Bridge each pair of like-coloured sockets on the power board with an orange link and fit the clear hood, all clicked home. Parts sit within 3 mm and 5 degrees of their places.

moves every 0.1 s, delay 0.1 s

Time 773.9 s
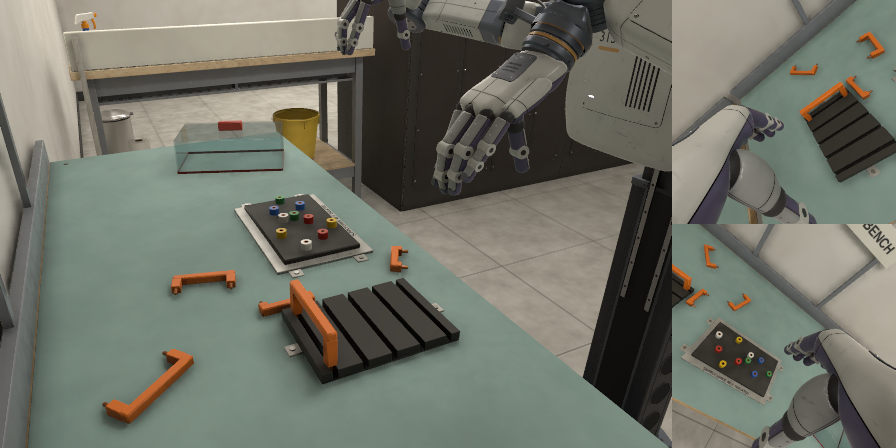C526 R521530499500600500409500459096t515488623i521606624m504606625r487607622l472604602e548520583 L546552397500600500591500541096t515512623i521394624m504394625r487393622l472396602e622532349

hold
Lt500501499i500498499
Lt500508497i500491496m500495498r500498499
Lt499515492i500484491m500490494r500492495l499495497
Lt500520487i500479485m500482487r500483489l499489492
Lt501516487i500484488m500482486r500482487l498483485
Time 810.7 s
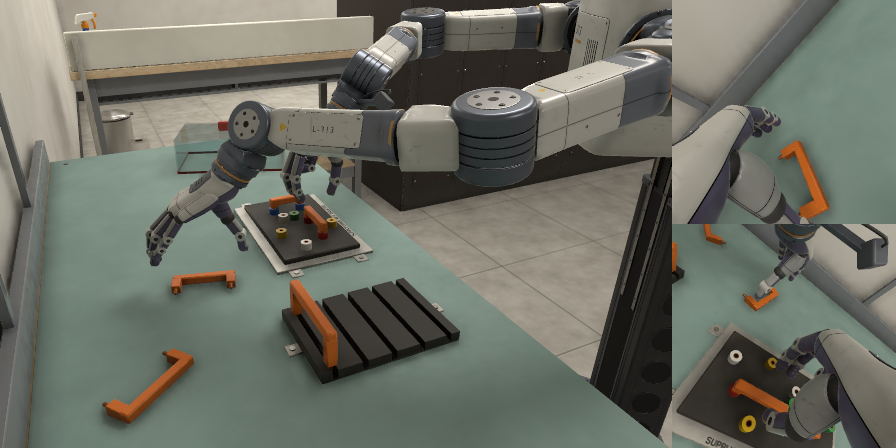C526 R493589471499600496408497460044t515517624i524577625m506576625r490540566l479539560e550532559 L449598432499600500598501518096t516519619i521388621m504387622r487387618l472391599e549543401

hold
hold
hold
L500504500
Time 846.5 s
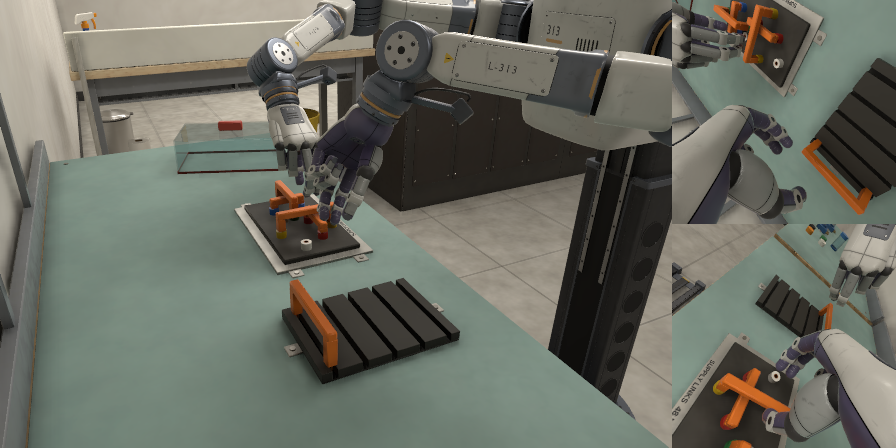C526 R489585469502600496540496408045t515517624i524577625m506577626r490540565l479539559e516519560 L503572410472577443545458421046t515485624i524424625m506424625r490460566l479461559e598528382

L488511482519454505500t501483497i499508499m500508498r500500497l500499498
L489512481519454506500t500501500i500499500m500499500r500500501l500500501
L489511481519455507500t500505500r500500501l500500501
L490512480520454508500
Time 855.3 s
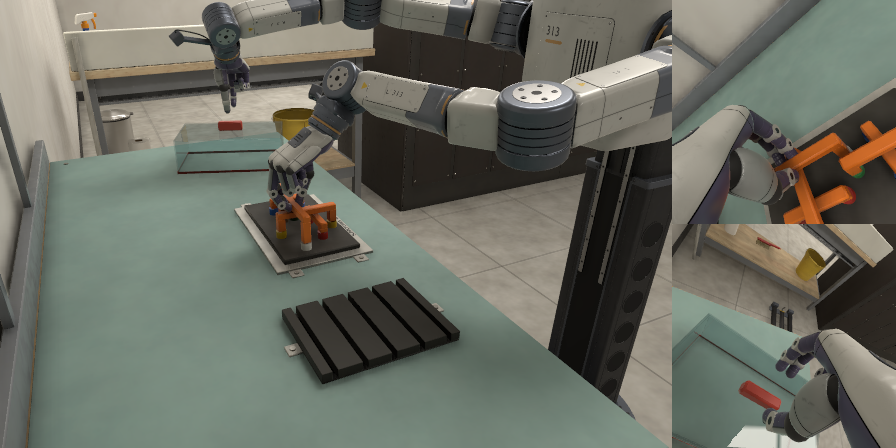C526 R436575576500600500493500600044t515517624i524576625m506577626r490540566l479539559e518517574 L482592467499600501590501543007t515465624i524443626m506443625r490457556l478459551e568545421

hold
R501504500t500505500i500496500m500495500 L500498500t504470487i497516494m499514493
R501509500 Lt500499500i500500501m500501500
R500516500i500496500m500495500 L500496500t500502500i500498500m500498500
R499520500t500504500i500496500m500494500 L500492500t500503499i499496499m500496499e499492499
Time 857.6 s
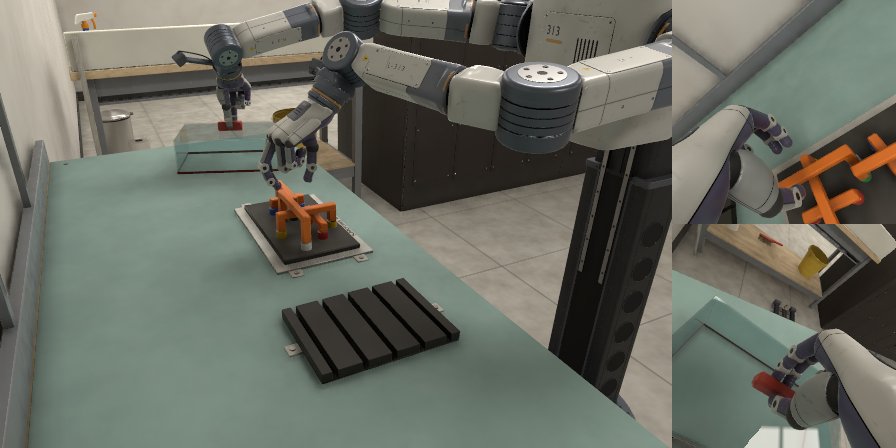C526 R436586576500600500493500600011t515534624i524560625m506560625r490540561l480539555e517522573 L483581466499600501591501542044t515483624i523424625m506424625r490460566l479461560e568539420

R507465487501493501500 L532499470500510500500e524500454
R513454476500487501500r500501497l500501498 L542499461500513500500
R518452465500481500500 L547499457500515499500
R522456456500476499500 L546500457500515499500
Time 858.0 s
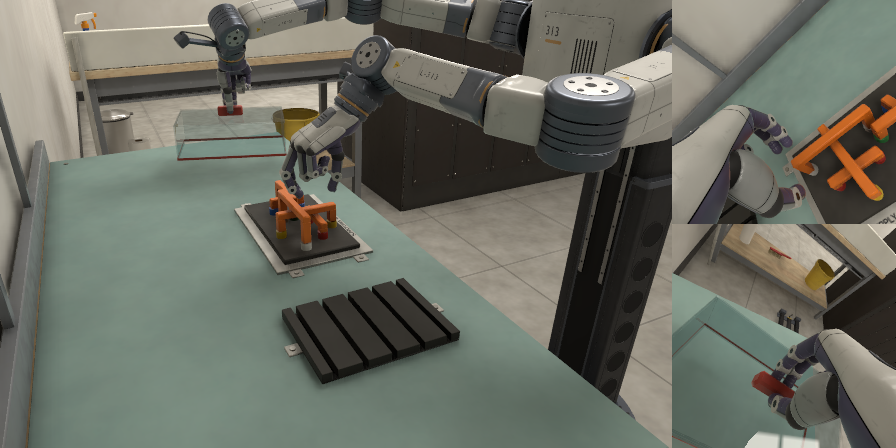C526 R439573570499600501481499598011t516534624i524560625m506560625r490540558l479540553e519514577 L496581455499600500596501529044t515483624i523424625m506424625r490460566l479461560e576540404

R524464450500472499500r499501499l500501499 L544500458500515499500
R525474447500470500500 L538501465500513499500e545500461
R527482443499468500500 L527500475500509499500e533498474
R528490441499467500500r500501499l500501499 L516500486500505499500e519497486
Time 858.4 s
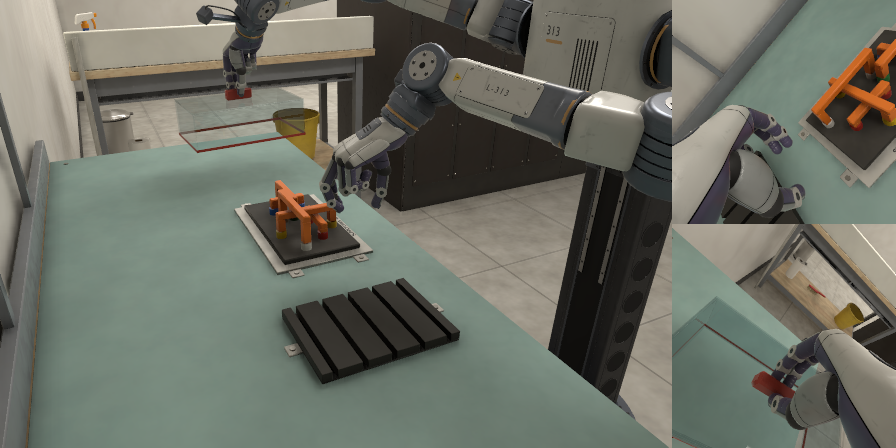C526 R448560550499600501446499584011t516534624i524560625m506560625r490541557l478541552e524504584 L512581440500600500599500510044t515483624i523424625m506424625r490460566l479461560e595541385

R529496440500466499500 L506500494
R528499439500466499500
R528499439500466499500
R529499439499466500500e499494491 L500500499
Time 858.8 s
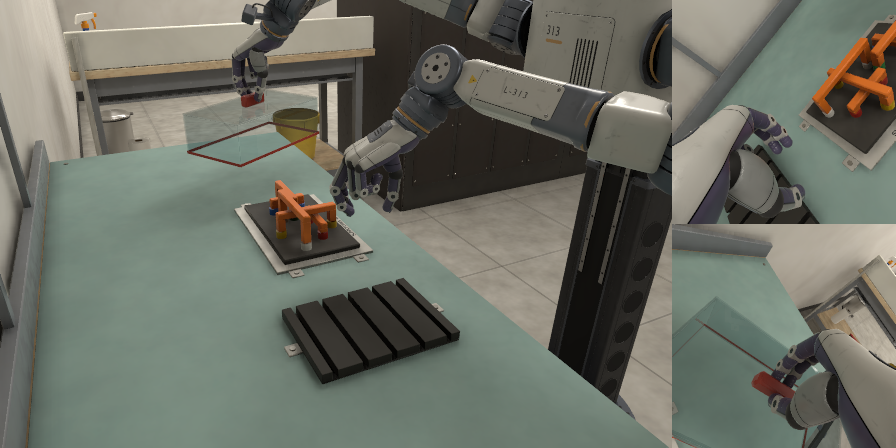C526 R460559527500600501414499551011t516534624i524560625m506560625r490542556l478542551e525501585 L515581437500600500600500507044t515483624i523424625m506424625r490460566l479461560e600540382

R530499439499466500500e498494489
R530500439499466500500e497496486
R529501439499466499500e495499483
R528502440500466499500e494500481
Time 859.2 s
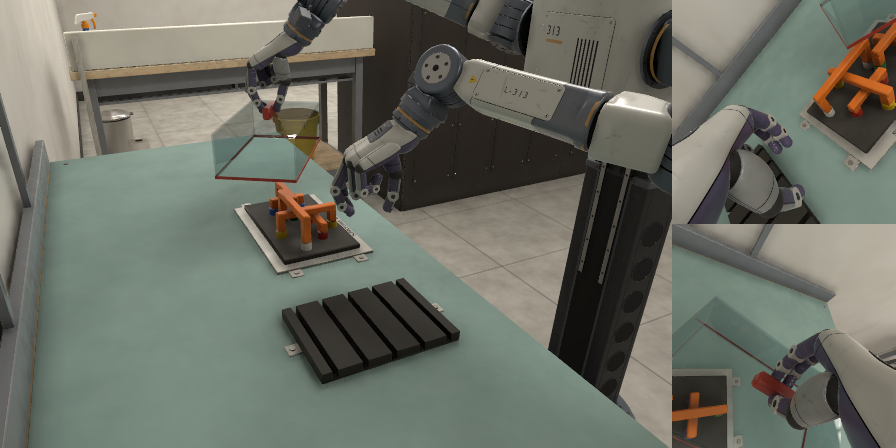C526 R472559503499600500400499507011t516534624i524560625m506560625r490542556l478542551e524499581 L515581437500600500600500508044t515483624i523424625m506424625r490460566l479461560e600540382

R527500442500468499500e494500479
R524502449499472500500e494502480
R518507462499479500500e495505484
R511510478499487500500
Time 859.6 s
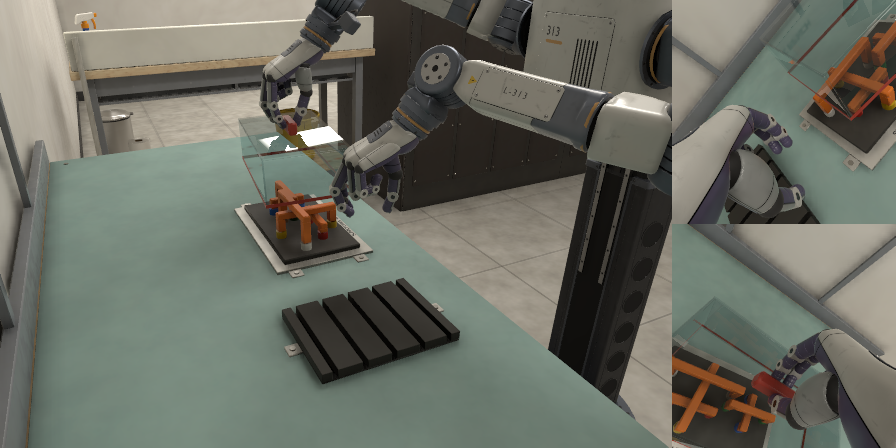C526 R482560482500600501406500467011t515534624i524560625m506560625r490542556l478542551e522499572 L515581437500600500600500508044t515483624i523424625m506424625r490460566l479461560e600540382

R505510490
R501507498
hold
R500500501500500500500
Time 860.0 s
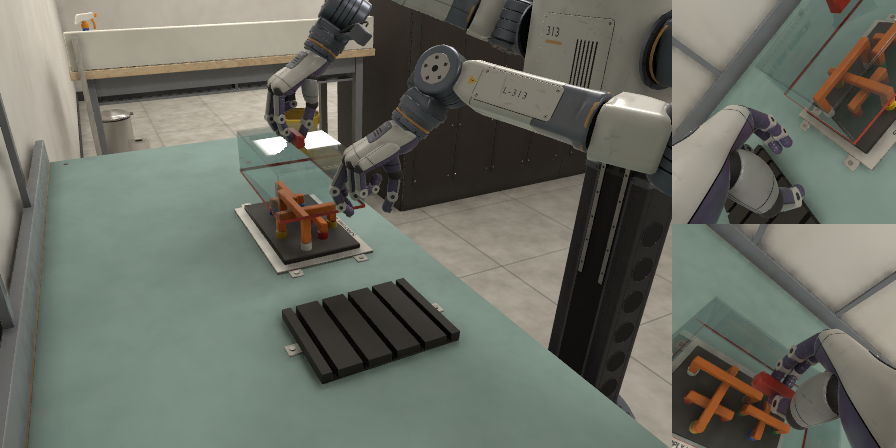C526 R484564478500600500409500459011t516534624i524560625m506560625r490542556l478542551e521501569 L515581437500600500600500508044t515483624i523424625m506424625r490460566l479461560e600540382

hold
hold
R500501500
R499505500
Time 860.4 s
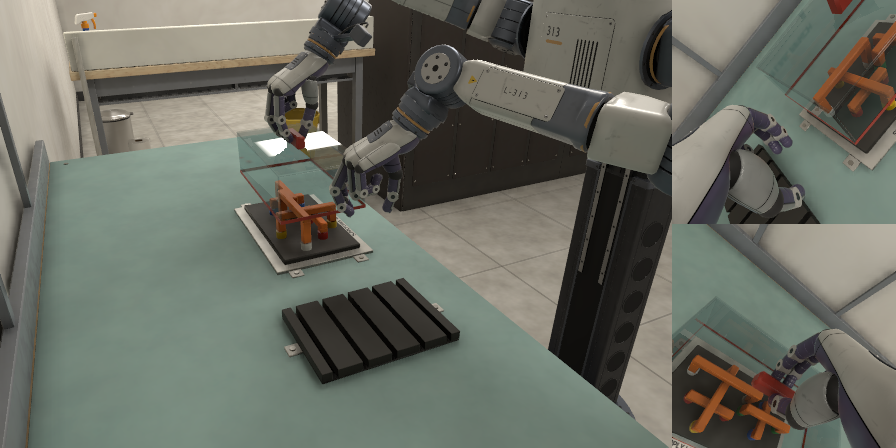C526 R484564478500600500409500459011t516534624i524560625m506560625r490542556l478542551e521501570 L515581437500600500600500508044t515483624i523424625m506424625r490460566l479461560e600540382

R499513501500500501500
R499520501
R500526501
R500528500
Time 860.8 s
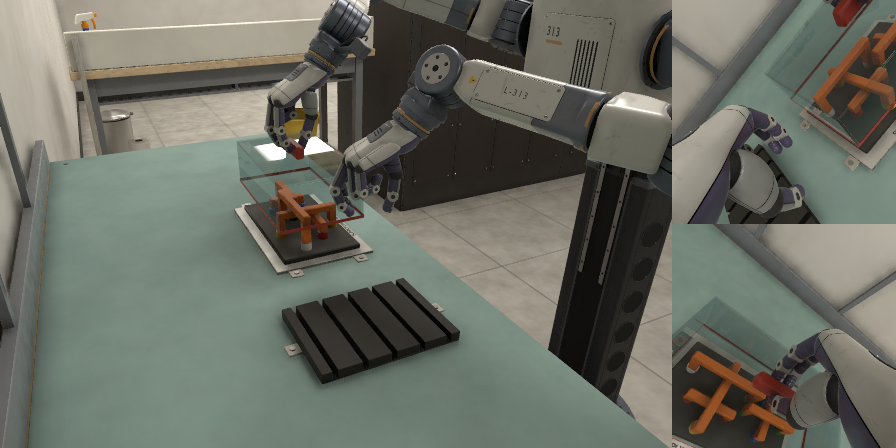C526 R483570478499600500409499459011t515534624i524560625m506560625r490542556l478542551e520503569 L515581437500600500600500508044t515483624i523424625m506424625r490460566l479461560e600540382

R501527500
R501522500
R500516500
R500512500
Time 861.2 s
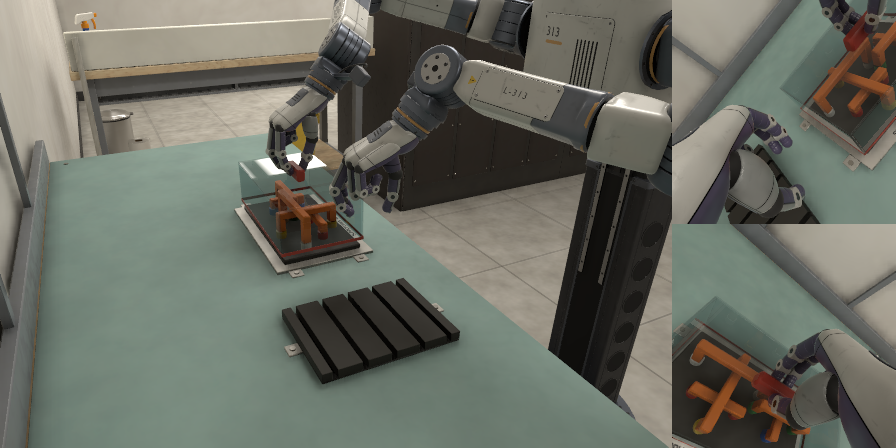C526 R484581478499600500409499459011t515534624i524560625m506560625r490542556l478542551e518508568 L515581437500600500600500508044t515483624i523424625m506424625r490460566l479461560e600540382

R500507500
R501504500
hold
hold
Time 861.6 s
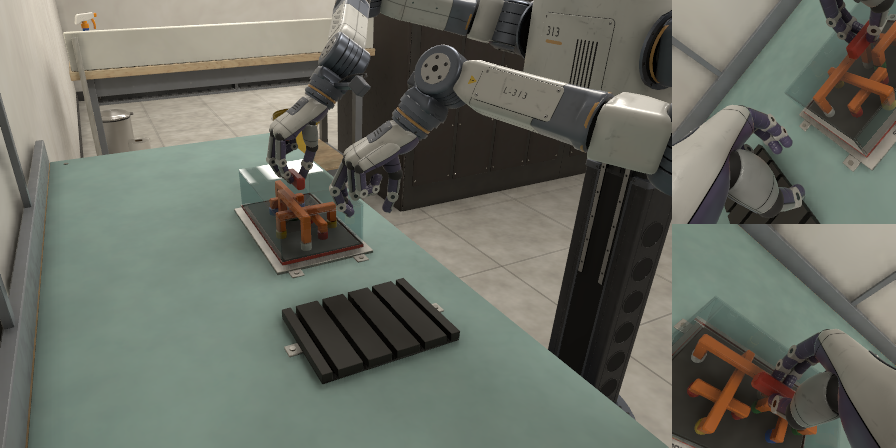C526 R483584478499600500409499459011t515534624i524560625m506560625r490542556l478542551e518510568 L515581437500600500600500508044t515483624i523424625m506424625r490460566l479461560e600540382

R500498500
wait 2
R500505500t503530487i497484494m500486493r500501501l501500501
R500511500t506545472i495475488m499477486
R501517500t508549466i495472486m498475484r500501500e498506496
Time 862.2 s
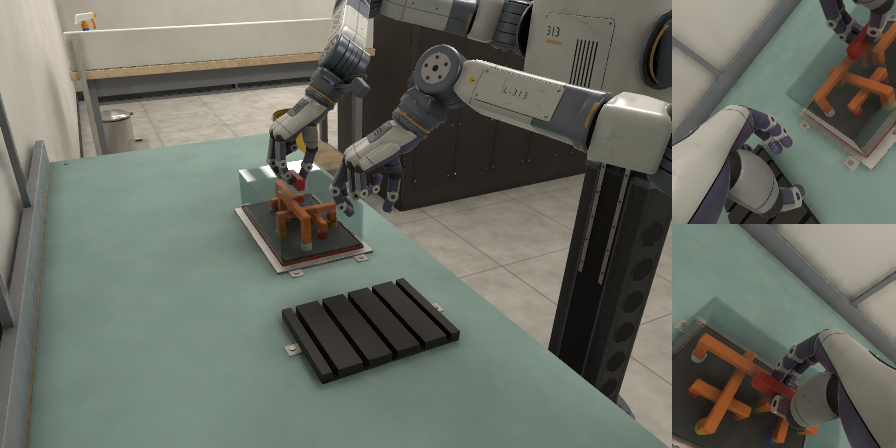C526 R483585478499600500409499459010t515534624i524559625m507559625r490542557l478542551e518511568 L515581437500600500600500508044t515483624i523424625m506424625r490460566l479461560e600540382

R501522501t508550466m498475485e498506496
R500523501t509550465l500500499e498507496
R500521501
R499512501
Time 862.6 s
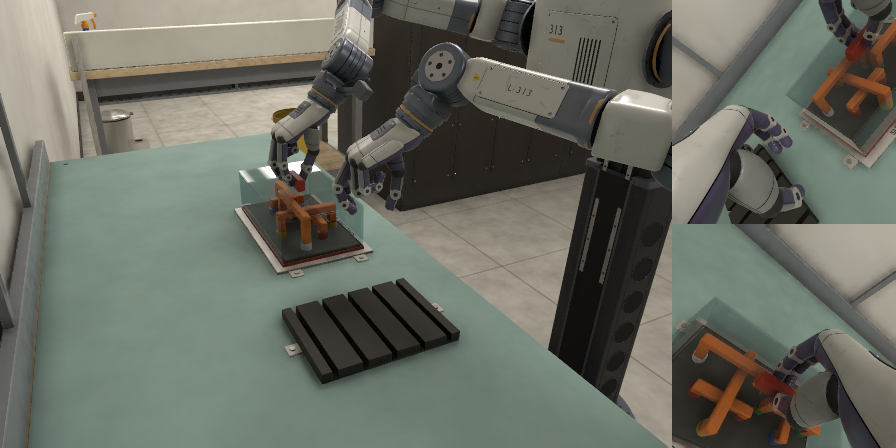C526 R484585478497600499409497459009t515536623i523559625m506559624r490543557l478542551e518511567 L516580438500600500600500508044t515483624i523424625m506424625r490460566l479461560e600540382

R499504501
R499498501
R499494501
hold
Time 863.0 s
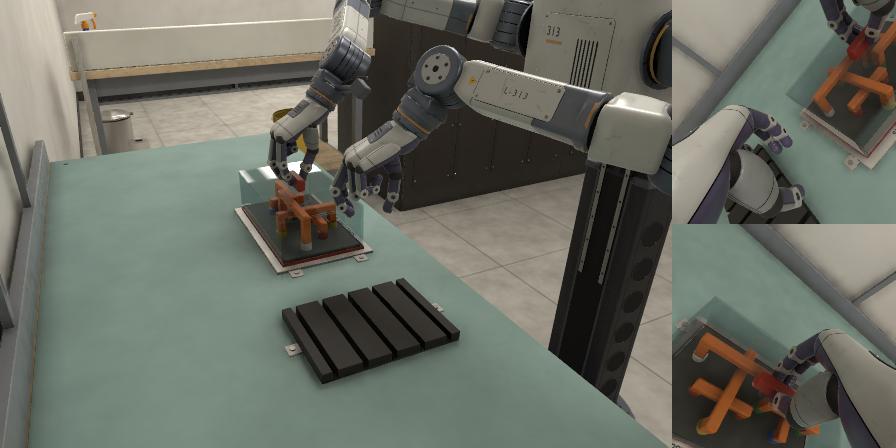C526 R484585478499600500409499459009t515535624i523559625m506559625r490543556l478542551e518510567 L515581437500600500600500508044t515483624i523424625m506424625r490460566l479461560e600541382

R500494500
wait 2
R500497500t506540477i497478490m499480489 L504495497
R500498500t501515495i499492498m500493497 L507490493
R499496501t501499500i502501500m500501500 L511482486
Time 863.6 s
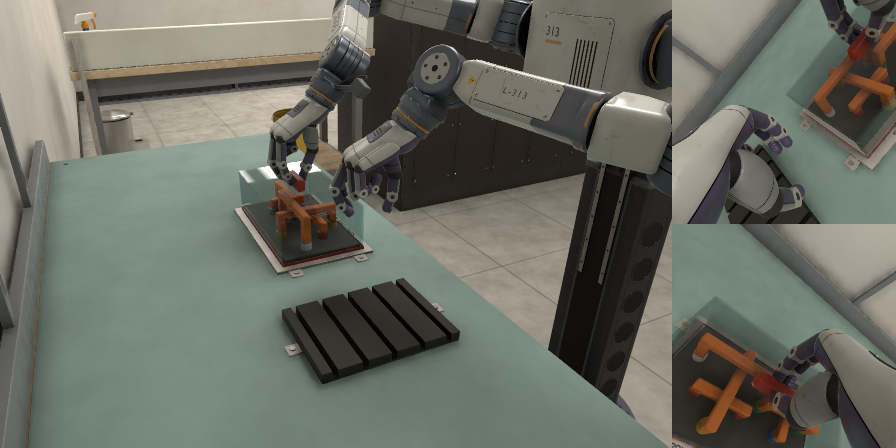C526 R484585478499600500409499459009t515535624i520559625m506559625r490543556l478542551e518510567 L515581437501600500600499508044t515483624i523424625m506424625r490460566l479461560e600540382

R500492502t501497500i504503500m501503500 L514477482
R501483501t500496499i502505500m500505500 L513478483
R503475501t500484499i501517500m500516500r500499502l500498504 L510485487
R507467502t500474500i501526500m500526500r500497504l500499503 L505493494
